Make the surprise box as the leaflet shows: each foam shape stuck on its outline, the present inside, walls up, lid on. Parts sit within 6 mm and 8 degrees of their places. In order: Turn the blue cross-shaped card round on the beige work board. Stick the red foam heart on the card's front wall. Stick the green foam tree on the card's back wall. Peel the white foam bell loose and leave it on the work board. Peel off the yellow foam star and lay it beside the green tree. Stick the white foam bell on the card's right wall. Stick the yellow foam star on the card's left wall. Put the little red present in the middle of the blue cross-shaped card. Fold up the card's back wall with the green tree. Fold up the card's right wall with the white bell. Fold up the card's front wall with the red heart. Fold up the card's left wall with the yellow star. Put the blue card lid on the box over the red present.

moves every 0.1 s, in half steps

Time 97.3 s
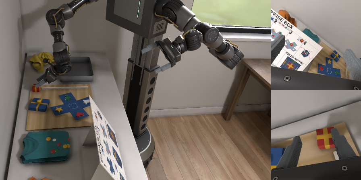C535 R377745595422562491488500599056e401656634 L530638506416542465450469581110e636640549

R479524526499512515500
R493510511
hold
hold
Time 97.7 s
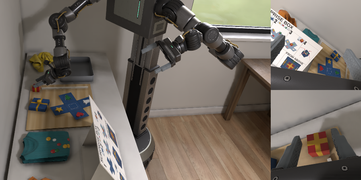C535 R374748598418557494493500600056e404660634 L530638506416542465450469581110e636640549

hold
R491512499
R485524499
R487532498
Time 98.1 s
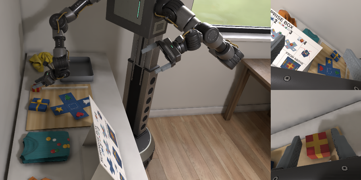C535 R372752598418557495493500600056e404661634 L530638506416542465450469581110e636640549

R491530499500498500500
R496526499
R498518501
R500514500
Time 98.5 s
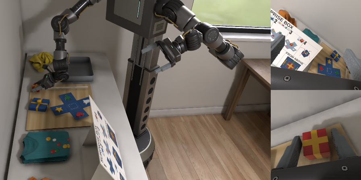C535 R371756598418557494493500600056e407663633 L530638506416542465450469581110e636640549

R501508502
hold
R500502500
hold
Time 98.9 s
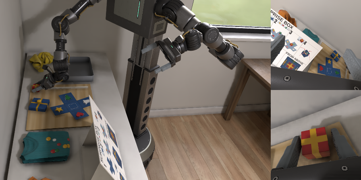C535 R371757598418557494493500600056e407663633 L530638506416542465450469581110e636640549

R500500500500500500480
hold
hold
R500500500
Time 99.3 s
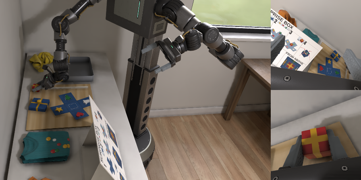C535 R371757598418557494493500600040e407663633 L530638506416542465450469581110e636640549

hold
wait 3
R500484500
R505472496
R531476479500492500500
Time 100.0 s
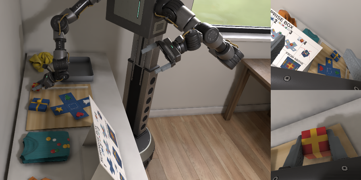C535 R372755598418557494492500600040e406662634 L530638506416542465450469581110e636640549

R564492463502484499500
R590496448502478499500
R601494442502476499500e549508463
R606490443502474499500
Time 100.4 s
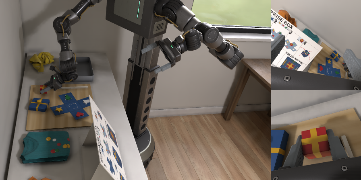C535 R388753588420558483479499598040e412663629 L530638506416542465450469581110e636640549

R604484445502474499500
R604478450500476500500
R604472450500476500500e537516486
R603466454500476500500e528526503
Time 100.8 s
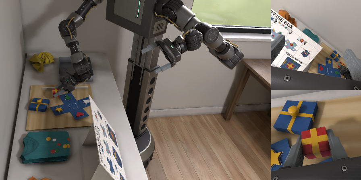C535 R407749579424558471464498593040e421665623 L530638506416542465450469581110e636640549

R602464457498476501500e524534515
R597470460496478501500e522532516
R588482467496478501500e523520505
R570506475497482499500e527500487
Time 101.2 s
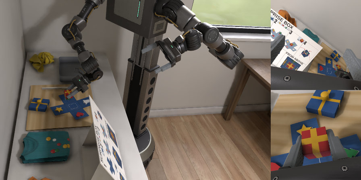C535 R429743569430558458448499585040e426671626 L530638506416542465450469581110e636640549

R549526482497488499500
R525524488498494501500
hold
R500500500
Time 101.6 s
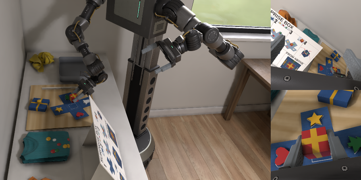C535 R436747566432557453443500582040e431670621 L530638505416542465450469581110e636640549

hold
hold
hold
R499516498
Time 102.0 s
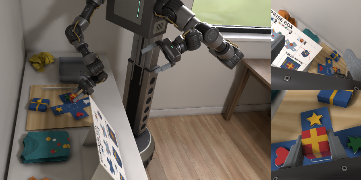C535 R436746566433557453443500582040e431670622 L529638506416542465450469581110e636640549

R497532497
R497540497
R497538499
R498530501
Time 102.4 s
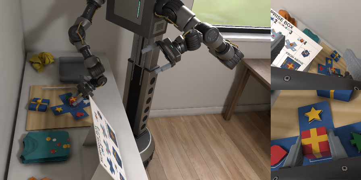C535 R435754566432557453443500582040e435669619 L530638506416542465450469581110e636640549

R500522500
R500514500
R501508502
hold
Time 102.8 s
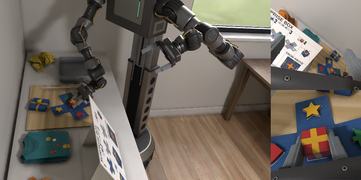C535 R435757566432557453443500582040e437669618 L530638506416542465450469581110e636640549

R501502502500502500514
hold
hold
hold
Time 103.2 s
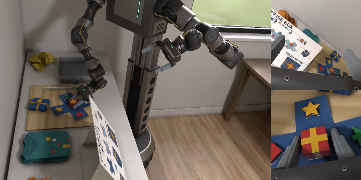C535 R435757566432557454444500583054e437670618 L530638506416542465450469581110e636640549

hold
hold
R500484500 L499518492514494504460
R500466500 L499536484526488510460
R503452503 L498550480533486512460
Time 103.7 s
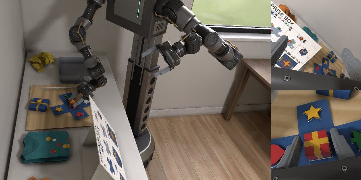C535 R435754566432557454444500583054e435669619 L530642504416543465448460576101e636642550

R504448507501498497540 L494550483533486512460
R501452508504492492540 L491552486535486512470
R495462510509484489540 L488552489535488512500
R491474511514476485500 L484554490537488511500
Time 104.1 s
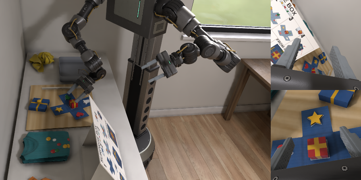C535 R436744568440563451437500578093e425667622 L528654500416544469446437556056e635647551

R492486513515472482500 L480556492537488509500
R492494515517470482500 L477558495537490509500
R492498520518468484500 L475560500537490509500
R488498523518466486500e440416496 L470560503536490507500
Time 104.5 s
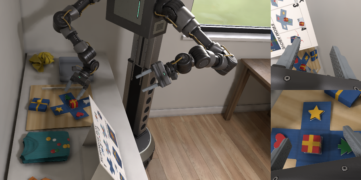C535 R434742571458575448422500563097e412652619 L523666500415546475448421533056e632650550

R486498523519466488500e436436516 L465560507536492507500
R486500523517466488500e436456535 L460562513536492507500
R486502523516464491500e439470545 L455562517538494507500
R486502523512462492500e441478553 L452562520537494505500
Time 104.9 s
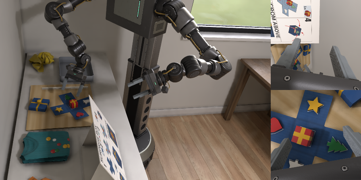C535 R432742575474582449411499545097e400641625 L515677502414547481450414511056e626656548

R486502523511462494500e447490557 L449562523539496504500
R485502524508460498500e449496563 L444562529539496504500
R485504524506460498500e454504567 L440560534539498502500
R483506524503460497500e458510572 L436558542538498500500
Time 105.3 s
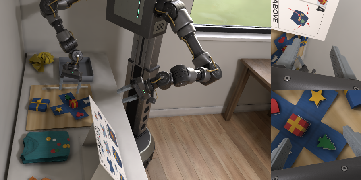C535 R429743580492586450401500515097e390640637 L502691508413549494453413483056e616666546

R483506524499460498500e463516575 L431556545539500498500
R484508522496460499500e468522577 L429556552539502498500
R486510521494460500500e475524578 L425552556539502496500
R485510519491462499500e481526578 L422550563538504494500
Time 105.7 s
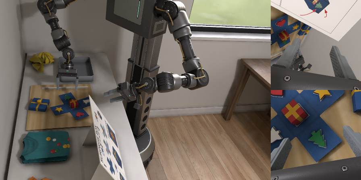C535 R425745585507585448401500487097e383644652 L487702519414550509451422460056e601676545

R488510521489462497500e486522568 L421544568535506493500
R488512521486464496500e489512550 L421542576535506491500
R489512518484464495500e492514547 L424538577532506488500
R490514516481464493500e498520545 L425536581531508486500
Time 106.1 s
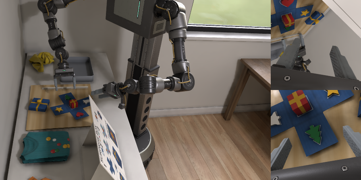C535 R423747589524579443407501462097e381647664 L471711534418552525444438446056e584683544

R494516514481466493500e503522535 L428532582529510484500
R495520510482470491500 L431528587526510483500
R497526509484474490500 L435526590525510481500
R500520506489484493500 L440524593522512478500
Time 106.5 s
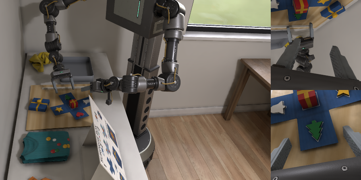C535 R422752591540570441417500444097e382652669 L457717552427555541433456440056e566686546

L441522597520514477500e408498500
L445522597516514472500e407486492
R500500500500500500500 L453522597513514469500e409476485
L459522595508514466500e405466484
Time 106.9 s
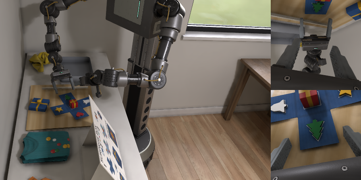C535 R422752591541569441418500443097e383653669 L446722573444563554421478443056e547684545

L466522589503512463500e402462490
L476520575497512463500e403456491
L484520562490510463500e405450493
L491522545486508464500e408444496
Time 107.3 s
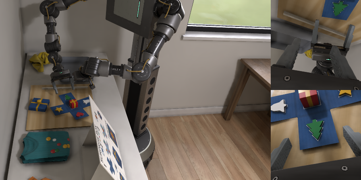C535 R422752591541569441418500443097e383653669 L442726587466577554413497450056e527675543

L496522527481506466500e415444502
L500522506478504469500e422446504
L500522494472502473500e425444507
L499522477469500474500e432444509
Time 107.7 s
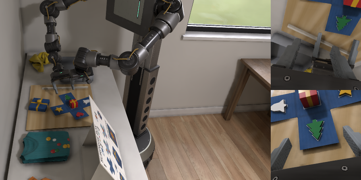C535 R422752591541569441418500443097e383653669 L441731589483589543413507452056e511664544

L497522465467498477500e435446515
L495524453467496481500e442450516
L492528444465494484500e446452522
L490536436464494486500e450460529
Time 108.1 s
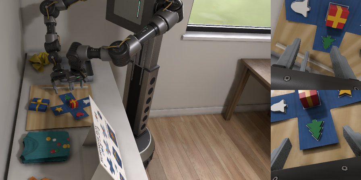C535 R422752591541569441418500443097e383653669 L440737578496598518416507447056e499654547

L491540438467494490500e457478537
L493528458477496495500
hold
hold
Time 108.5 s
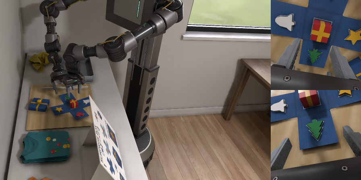C535 R422752591541569441418500443097e383653669 L439741571500600505417503444056e493651552

hold
hold
L498522488496498499500
L495538477489498499500
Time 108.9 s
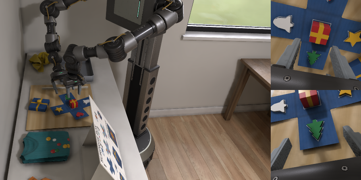C535 R422752591541569441418500443097e383653669 L439744570500600503418502443056e493651553

L496532482491498499500
L498510492
hold
hold
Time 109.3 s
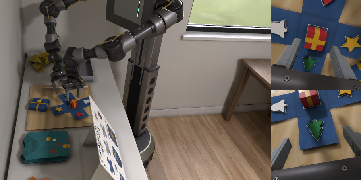C535 R422752591541569441418500443097e383653669 L438747568500600500418500443056e492652556

hold
R503516495 L498512501
R506530492 L498524501
R506530492 L500530500
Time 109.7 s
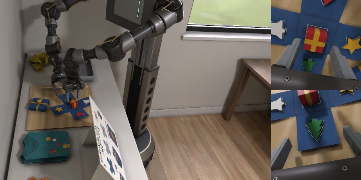C535 R423756590541569441418500443097e384656667 L438750568500600500418500443056e491653558

R501520496 L502530499
R502512499 L500526500
R503508501 L500520500
L500510500
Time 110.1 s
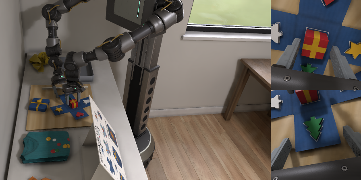C535 R423759590541569441418500443097e386658666 L438755568500600500418500443056e491656561

hold
hold
R500500500500500500482 L500500500500500500477
hold
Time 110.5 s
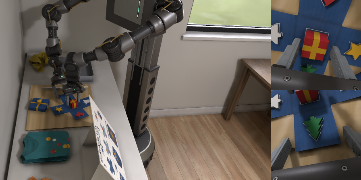C535 R423759590541569441418500443097e386658666 L438755568500600500418500443056e491656562

hold
hold
hold
L502500499
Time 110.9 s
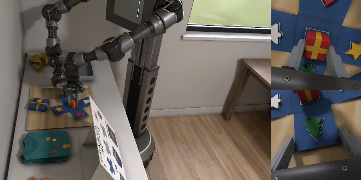C535 R423759590541569441418500443082e386658666 L438755568500600500418500443039e490656562

R502492499 L502504499
R501482497497500497500 L501508497
R504470494492498494500 L501512497
R507462489489498491500
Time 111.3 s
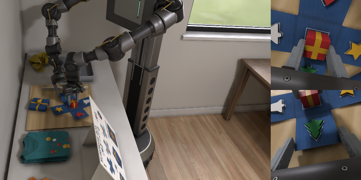C535 R423754589542566438418499443082e385657668 L438755568500600500418500443039e490656562

R512456484488500489500
R514456479486500490500
R519458473487498492500
R522464470487498492507
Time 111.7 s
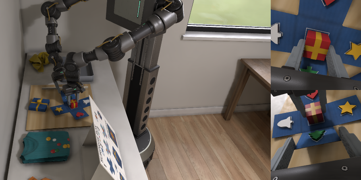C535 R426747586546559434418500443082e384656670 L438755568500600500418500443039e490656562

R522468465487500492500
R524474465487498492500
R528482462486498490500
R527488460486500490500
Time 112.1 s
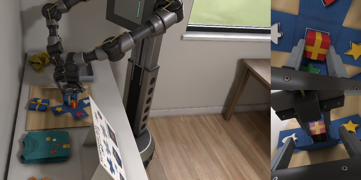C535 R431741578550548428418500443082e386658668 L438755568500600500418500443039e490656562

R526494462489500491490
R523500467492500494500
R516506478494500496500
R506514492
